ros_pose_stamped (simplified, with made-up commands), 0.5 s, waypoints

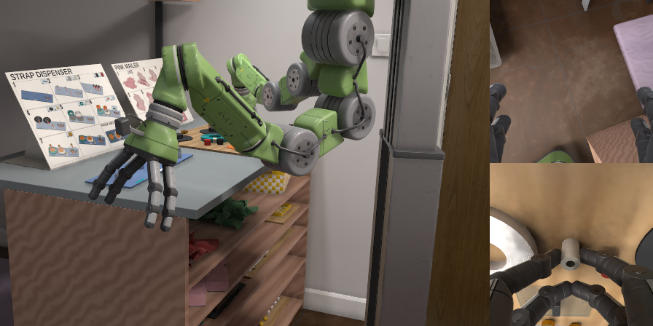R 359 -748 37, -9 -33 -94, 97 -26 0, 12, tips 19 -14 146, 18 14 146, -18 6 143, -18 -5 143. L 425 540 133, 30 30 -91, 82 -57 8, 126, tips 18 74 147, 18 -74 147, -18 -74 147, -18 74 147. Base. Camera 144 1447 449, 9 -97 -24, -99 -10 3
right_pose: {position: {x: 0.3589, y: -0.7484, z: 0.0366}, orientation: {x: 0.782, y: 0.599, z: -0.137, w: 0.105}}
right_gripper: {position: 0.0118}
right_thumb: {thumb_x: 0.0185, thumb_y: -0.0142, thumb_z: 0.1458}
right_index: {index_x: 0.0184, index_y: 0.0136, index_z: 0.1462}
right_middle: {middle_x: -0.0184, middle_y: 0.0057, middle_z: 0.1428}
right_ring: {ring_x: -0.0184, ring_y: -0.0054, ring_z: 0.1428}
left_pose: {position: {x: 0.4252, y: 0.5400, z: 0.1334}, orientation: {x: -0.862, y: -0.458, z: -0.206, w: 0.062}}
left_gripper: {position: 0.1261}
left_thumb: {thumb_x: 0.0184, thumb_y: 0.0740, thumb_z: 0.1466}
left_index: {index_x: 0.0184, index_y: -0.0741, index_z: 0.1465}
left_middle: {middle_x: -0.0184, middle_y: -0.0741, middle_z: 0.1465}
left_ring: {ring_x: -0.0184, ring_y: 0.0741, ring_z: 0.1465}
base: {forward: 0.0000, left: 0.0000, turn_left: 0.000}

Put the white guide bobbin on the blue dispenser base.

right_pose: {position: {x: 0.3672, y: -0.7324, z: 0.0666}, orientation: {x: 0.782, y: 0.599, z: -0.137, w: 0.105}}
right_gripper: {position: 0.0000}
right_thumb: {thumb_x: 0.0185, thumb_y: 0.0000, thumb_z: 0.1395}
right_index: {index_x: 0.0184, index_y: -0.0084, index_z: 0.1366}
right_middle: {middle_x: -0.0184, middle_y: -0.0055, middle_z: 0.1370}
right_ring: {ring_x: -0.0184, ring_y: 0.0057, ring_z: 0.1370}
left_pose: {position: {x: 0.4252, y: 0.5404, z: 0.1332}, orientation: {x: -0.865, y: -0.454, z: -0.206, w: 0.063}}
base: {forward: 0.0000, left: 0.0002, turn_left: 0.000}
